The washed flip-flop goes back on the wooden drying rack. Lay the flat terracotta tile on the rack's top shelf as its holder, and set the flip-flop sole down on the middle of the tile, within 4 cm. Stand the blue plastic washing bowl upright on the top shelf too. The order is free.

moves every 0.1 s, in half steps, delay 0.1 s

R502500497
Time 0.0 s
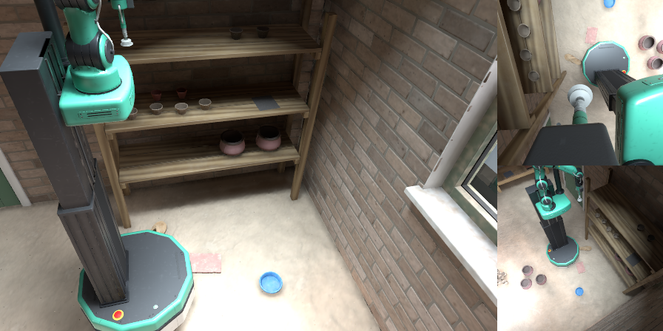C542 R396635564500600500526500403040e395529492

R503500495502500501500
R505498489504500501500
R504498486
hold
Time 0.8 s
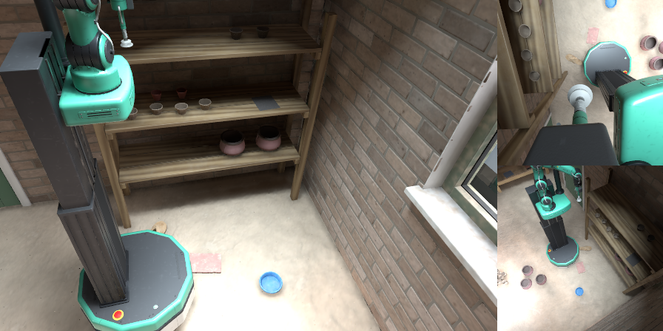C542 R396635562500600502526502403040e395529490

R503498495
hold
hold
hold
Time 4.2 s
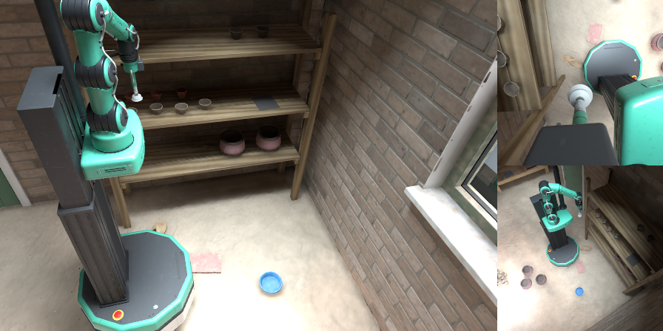C542 R397693562500600502526502403040e395584490

R501540498e499542502
R501540498e501542503
R501542498e501542503
R501542498e501542503
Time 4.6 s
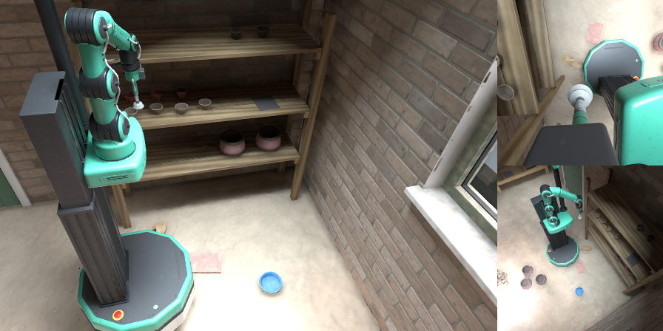C542 R397702562500600502526502403040e395593490

R502542497e501542503
R502542497e501542503
R501538498e499542502
R501538498e500542500
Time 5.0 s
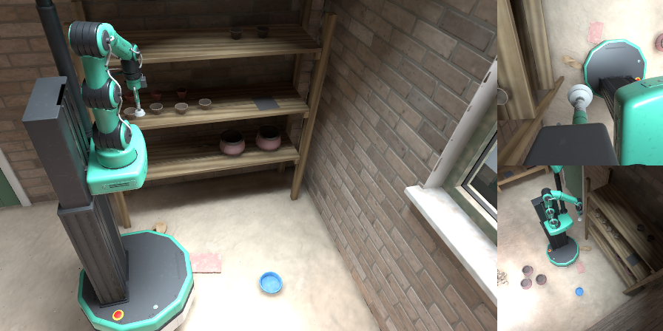C542 R397711562500600502526502403040e395602490

R503538499e500542500
R503542499e501542503
R501542498e501542503
R501540498e501542503
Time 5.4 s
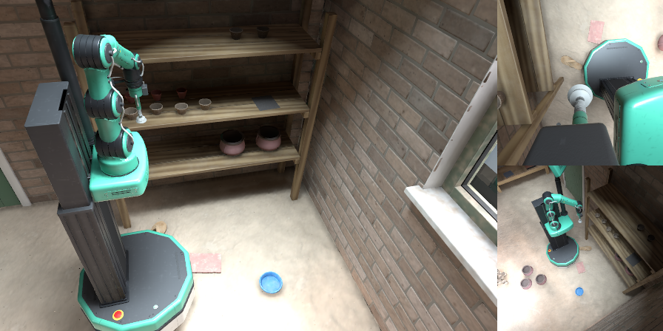C542 R397720562500600502526502403040e395611490

R501540498e501542503
R501540498e499542502
R501536498e501542498
R501528498e501540496
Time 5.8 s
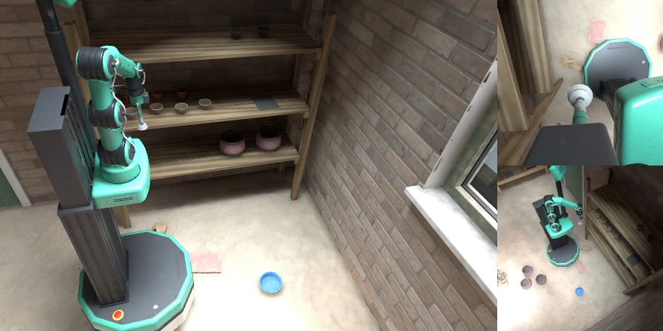C542 R397729562500600502526502403040e395620490

R501520498e499530497
R501514498e500518500
hold
hold
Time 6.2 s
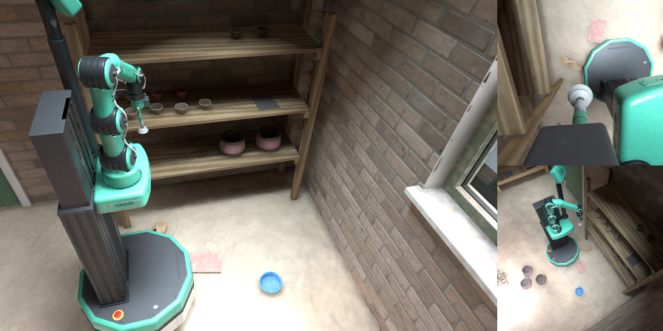C542 R397733562500600502526502403040e395627489

hold
R501504498
R501508498e501508503
R501514498e499516502
R501522498e500524500
